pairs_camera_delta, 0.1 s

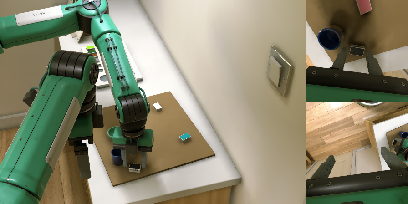R -144 107 911, 1 79 62, -13 -61 78, 110. L -55 182 1280, 1 78 62, 99 7 -11, 45. Camera 974, -1 -79 -62

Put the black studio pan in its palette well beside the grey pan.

R: position x=+0 y=+0 z=+0 rotation rx=+0.0 ry=+0.0 rz=+0.0 | L: position x=+0 y=+7 z=+6 rotation rx=+0.0 ry=+0.3 rz=+0.3
